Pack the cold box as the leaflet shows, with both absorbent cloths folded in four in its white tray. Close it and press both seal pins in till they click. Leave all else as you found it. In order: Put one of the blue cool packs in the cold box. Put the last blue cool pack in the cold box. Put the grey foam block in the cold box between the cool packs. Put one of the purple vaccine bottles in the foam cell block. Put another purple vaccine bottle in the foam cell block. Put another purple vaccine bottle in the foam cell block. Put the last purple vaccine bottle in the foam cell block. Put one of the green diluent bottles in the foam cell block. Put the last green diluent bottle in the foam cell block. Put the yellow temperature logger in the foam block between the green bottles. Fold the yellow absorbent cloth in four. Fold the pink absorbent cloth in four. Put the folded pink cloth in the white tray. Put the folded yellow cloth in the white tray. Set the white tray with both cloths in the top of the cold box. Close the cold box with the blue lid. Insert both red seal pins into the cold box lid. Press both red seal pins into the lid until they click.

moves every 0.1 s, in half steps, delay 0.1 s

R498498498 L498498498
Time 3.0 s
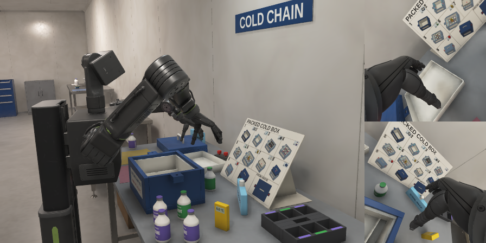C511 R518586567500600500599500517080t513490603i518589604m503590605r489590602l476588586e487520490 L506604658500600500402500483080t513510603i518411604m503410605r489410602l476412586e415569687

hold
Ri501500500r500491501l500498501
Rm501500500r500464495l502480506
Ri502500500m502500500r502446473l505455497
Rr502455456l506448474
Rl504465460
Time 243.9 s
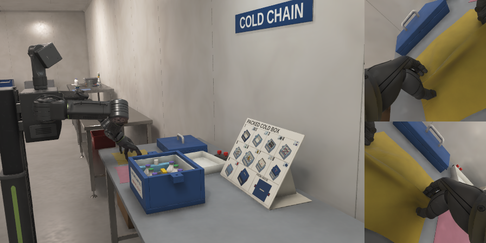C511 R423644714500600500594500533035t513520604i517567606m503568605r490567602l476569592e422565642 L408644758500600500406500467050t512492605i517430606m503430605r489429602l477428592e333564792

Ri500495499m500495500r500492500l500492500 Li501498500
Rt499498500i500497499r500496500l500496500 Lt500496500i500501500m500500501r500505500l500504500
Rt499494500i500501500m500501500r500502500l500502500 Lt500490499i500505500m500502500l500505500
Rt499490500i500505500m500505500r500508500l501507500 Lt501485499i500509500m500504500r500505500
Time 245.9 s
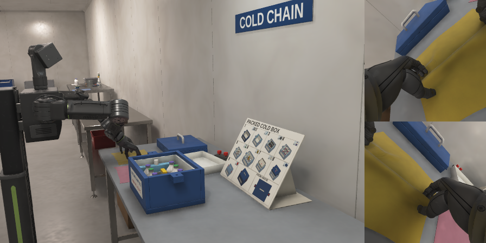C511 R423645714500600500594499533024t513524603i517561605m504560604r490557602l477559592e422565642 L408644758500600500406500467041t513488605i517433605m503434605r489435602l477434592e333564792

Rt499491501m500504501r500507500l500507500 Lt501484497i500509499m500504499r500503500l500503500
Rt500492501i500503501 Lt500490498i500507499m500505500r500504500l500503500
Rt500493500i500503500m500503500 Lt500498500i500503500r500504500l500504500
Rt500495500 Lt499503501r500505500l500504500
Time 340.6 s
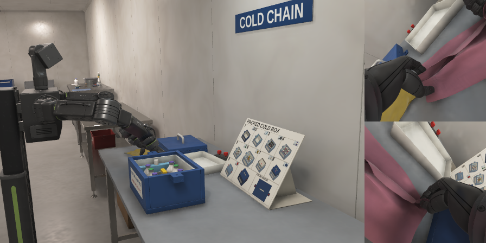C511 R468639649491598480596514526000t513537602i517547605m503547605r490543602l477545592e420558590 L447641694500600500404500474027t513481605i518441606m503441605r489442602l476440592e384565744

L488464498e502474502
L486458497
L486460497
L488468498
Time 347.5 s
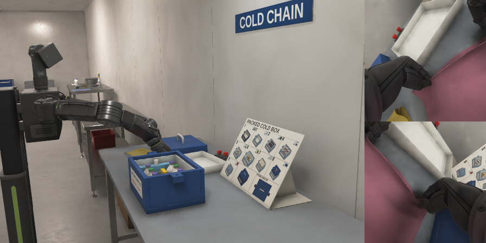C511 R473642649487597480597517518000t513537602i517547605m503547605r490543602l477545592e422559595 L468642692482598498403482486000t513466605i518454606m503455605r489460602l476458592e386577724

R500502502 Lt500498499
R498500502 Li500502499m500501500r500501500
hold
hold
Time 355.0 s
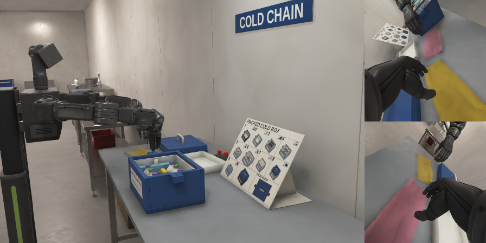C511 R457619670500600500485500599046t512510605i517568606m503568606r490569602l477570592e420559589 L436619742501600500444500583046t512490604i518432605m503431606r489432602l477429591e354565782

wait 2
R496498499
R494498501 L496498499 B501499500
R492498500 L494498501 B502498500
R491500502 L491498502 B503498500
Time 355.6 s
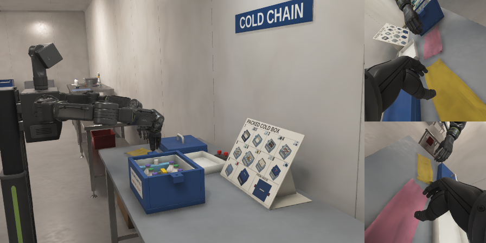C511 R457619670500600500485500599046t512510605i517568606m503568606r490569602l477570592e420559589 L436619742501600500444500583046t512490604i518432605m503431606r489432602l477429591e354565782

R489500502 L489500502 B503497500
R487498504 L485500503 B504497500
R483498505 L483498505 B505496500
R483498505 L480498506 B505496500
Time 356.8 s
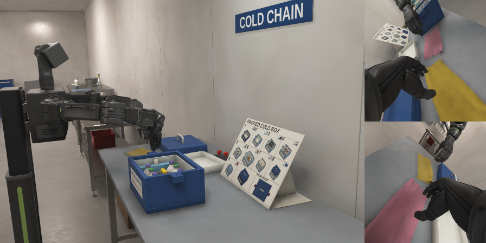C511 R458619669500600500485500599046t512510605i517568606m503568606r490569602l477570592e428558584 L437619742500600500444500583046t512490604i518432605m503431606r489432602l477429591e355565783

R465500512 L465498512 B511491500
R463500511e502492502 L464498509 B511491500
R463498513e501488504 L463498513e482496509 B511490499
R461498515 L463500513e469490513 B511490499
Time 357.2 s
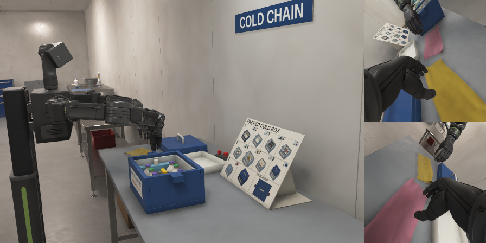C511 R458620670500600500485500599046t512510605i517568606m503568606r490569602l477570592e434557582 L437619742500600500444500583046t512490604i518432605m503431606r489432602l477429591e356565784

R461498513 L461498513e467494512 B512490500
R459498515 L459498515 B513490500
R459498515 L459500515 B513489500
R459500515 L457500514 B513489500
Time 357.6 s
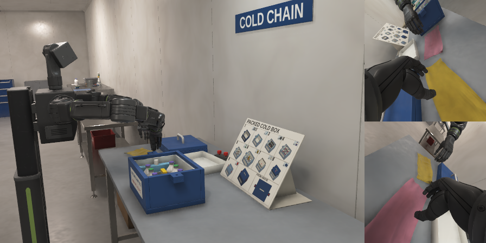C511 R458619670500600500485500599046t512510605i517568606m503568606r490569602l477570592e440555580 L437619742500600500444500583046t512490604i518432605m503431606r489432602l477429591e356563784

R457500514 L457498514 B513489500
R457498514 L457498514 B513489499
R457498514 L457498514 B513488499
R457498514 L457498514 B513488500
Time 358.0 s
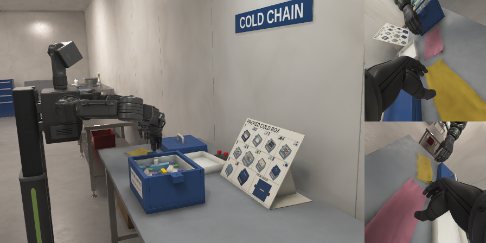C511 R458620670500600500485500599046t512510605i517568606m503568606r490569602l477570592e448554578 L437619742500600500444500583046t512490604i518432605m503431606r489432602l477429591e356563783

R457500514 L457498514 B513489500
R454500516 L457500514 B513489500
R456498516 L456500516 B514489499
R456498516 L457500514 B514488499
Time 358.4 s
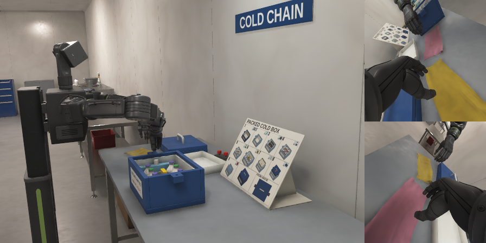C511 R458620669500600500485500599046t512510605i517568606m503568606r490569602l477570592e455553577 L437619742500600500444500583046t512490604i518432605m503431606r489432602l477429591e356563781

R459500515 L459498515500498500500 B513489500
R457500512 L457498512 B512489500
R457498514e506490520 L457498514 B513489500
R457498514 L457498514 B513489500
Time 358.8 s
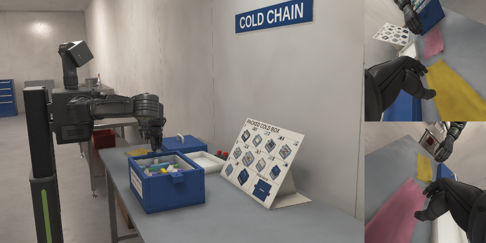C511 R459620670500600500485500599046t512510605i517568606m503568606r490569602l477570592e463552576 L438620742500600500443500583046t512490604i518432605m503431606r489432602l477429591e355562779

R461500513 L461498513 B512490500
R461500513 L463500513 B511490499
R461498511 L461498513 B511490499
R461498511 L461498511 B511490500
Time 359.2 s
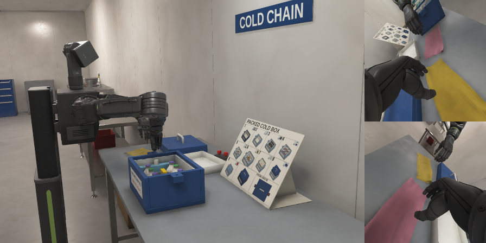C511 R459620670500600500485500599046t512510605i517568606m503568606r490569602l477570592e470551577 L438619742500600500443500582046t512490604i518432605m503431606r489432602l477429591e355562777

R465500512 L463498511 B511491500
R465500512 L467500512 B511492500
R467500512 L468500510 B510492500
R470498511 L470500511 B509492500
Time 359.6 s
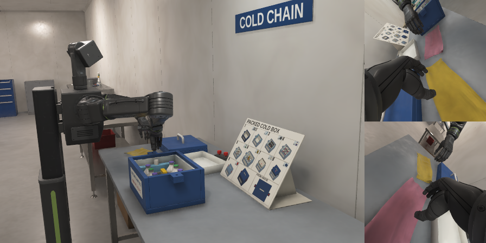C511 R459620670500600500485500599046t512510605i517568606m503568606r490569602l477570592e477551578 L437619742500600500444500583046t512490604i518432605m503431606r489432602l477429591e355561774

R470498507 L470498509 B508492500
R472498507 L472498507 B508493499
R474500507 L475498505 B508494499
R476500508 L478498506 B507494500
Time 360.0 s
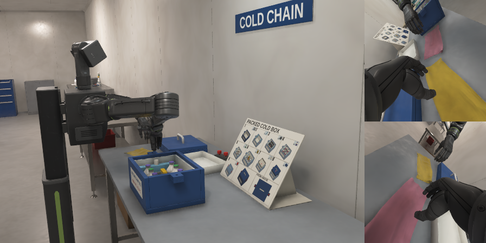C511 R458619670500600500485500599046t512510605i517568606m503568606r490569602l477570592e482552579 L437619742500600500444500583046t512490604i518432605m503431606r489432602l477429591e355560771

R478500506 L480500506 B506495500
R481498505 L481498505 B505495500
R481498503 L481498505 B505496500
R483498503e502496513 L483498503 B504496500
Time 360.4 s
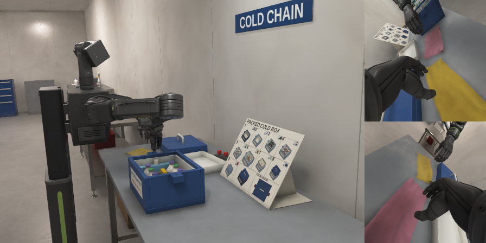C511 R458619670500600500485500599046t512510605i517568606m503568606r490569602l477570592e487553580 L437620742500600500444500583046t512490604i518432605m503431606r489432602l477429591e354559769

R487500502 L487500504 B503497500
R489500502 L489500502 B503498500
R492498500 L492498500
R494500501 L494498499 B501499500
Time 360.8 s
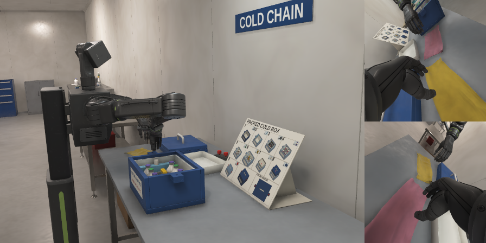C511 R458619670500600500485500599046t512510605i517568606m503568606r490569602l477570592e488553581 L437620742500600500444500583046t512490604i518432605m503431606r489432602l477429591e354560768

hold
L496498497
hold
hold
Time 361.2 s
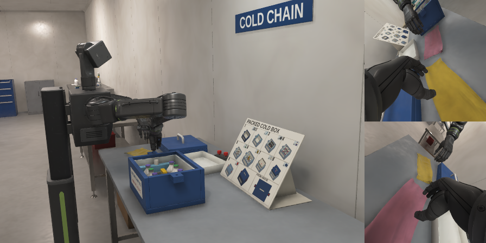C511 R458620670500600500485500599046t512510605i517568606m503568606r490569602l477570592e489553581 L437619742500600500444500583046t512490604i518432605m503431606r489432602l477429591e354559767

R498514498t500499500i500501500m500501500r500501500l500501500
R496530497
R496552499l500501500
R494568499502502500500
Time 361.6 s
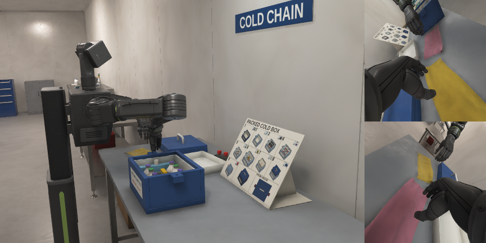C511 R458622670500600500485500599047t512509605i517569606m503569606r490569602l477571592e489555581 L437620742500600500444500583046t512490604i518432605m503431606r489432602l477429591e354559767

R494578499
R494578499
R494568499
R496556499
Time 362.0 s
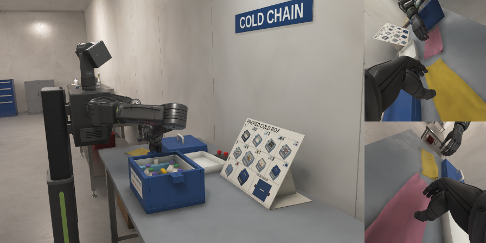C511 R457634670500600500486500599047t512509605i517569606m503569606r490570602l477571592e489565582 L437620742500600500444500583046t512490604i518432605m503431606r489432602l477429591e354559767

R498542498502500500500
R498534498
R498524498
R498518498
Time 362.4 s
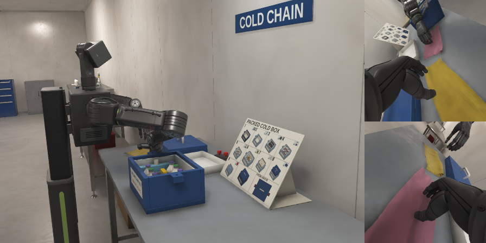C511 R457642670499600501486499599047t512509605i517569606m503569606r490570602l477571592e488571583 L437620742500600500444500583046t512490604i518432605m503431606r489432602l477429591e354559767

hold
hold
hold
Rt500503500i500498500m500497500r500497500l500497500
Ri500499500m500499500r500494500l500494500
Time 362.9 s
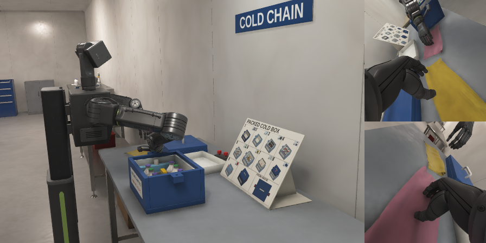C511 R457644670499600501486499599047t512509605i517569606m503569606r490570602l477571592e488573583 L437620742500600500444500583046t512490604i518432605m503431606r489432602l477429591e354559767

Rt501509499i500496499m500497499
Rt501515498i500493499m500496499r500495500l500496500
Rt501516498i500492499m500495499l500497500
Rt501513498i500493500m500494500r500496500l500496500
